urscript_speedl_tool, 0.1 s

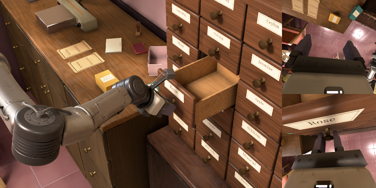R 28 796 886, 61 70 37, 52 -1 -85, 25. L -216 562 1450, 0 100 0, 66 0 -75, 94. Base. Camera 1079, -4 64 77, 100 6 0

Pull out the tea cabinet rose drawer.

speedl(in_tool([-0.038, -0.003, -0.038, 0.00, 0.00, 0.00]), a=5) # right
rq_move(253) # right
speedl(in_tool([0.000, 0.000, 0.000, 0.00, 0.00, 0.00]), a=5) # left
rq_move(0) # left
set_base([0.000, 0.000, 0.00])
